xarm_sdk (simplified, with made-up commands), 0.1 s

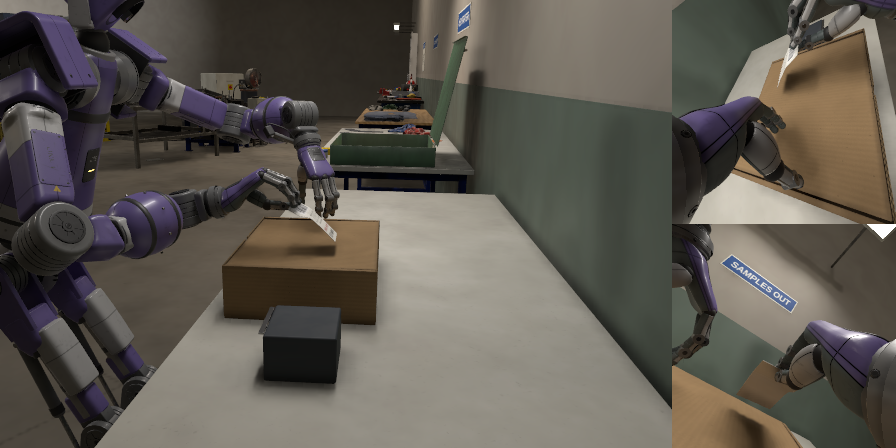R 499 -68 1001, 91 4 -41, 40 2 91, 0, tips 15 39 124, 22 50 125, 4 51 124, -12 48 121. L 508 116 950, -6 8 -100, -59 80 10, 80, tips 15 1 124, 21 -94 125, 4 -94 125, -13 -95 122. Base. Camera 685 -1186 1251, -9 96 -25, 100 9 1
right.set_servo_cartesian([498.6, -68.0, 1000.7, 113.9, 0.0, 92.3])
right.set_gripper_position(0)
right.move_thumb(15.4, 39.5, 124.1)
right.move_index(21.6, 49.9, 125.5)
right.move_middle(4.3, 51.5, 124.0)
right.move_ring(-11.9, 48.4, 121.1)
left.set_servo_cartesian([508.2, 116.2, 950.0, 174.4, 0.1, -143.5])
left.set_gripper_position(707)
left.move_thumb(15.0, 0.7, 124.4)
left.move_index(21.4, -93.8, 125.4)
left.move_middle(4.0, -94.5, 125.2)
left.move_ring(-12.5, -94.7, 121.8)
base.move(0.0, 0.0, 0.0)

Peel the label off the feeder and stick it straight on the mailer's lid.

right.set_servo_cartesian([498.0, -40.9, 996.9, 114.0, -0.1, 92.4])
right.move_thumb(18.4, 50.5, 120.1)
right.move_index(21.0, 46.1, 124.1)
right.move_middle(4.5, 47.8, 122.1)
right.move_ring(-11.9, 48.2, 121.1)
left.set_servo_cartesian([515.9, 133.6, 947.0, 174.2, 0.2, -144.1])
left.set_gripper_position(706)
left.move_thumb(15.2, 0.2, 124.4)
left.move_index(21.4, -94.0, 125.4)
left.move_middle(3.7, -94.2, 125.2)
left.move_ring(-12.5, -94.9, 121.8)
base.move(0.0, 0.2, 0.0)
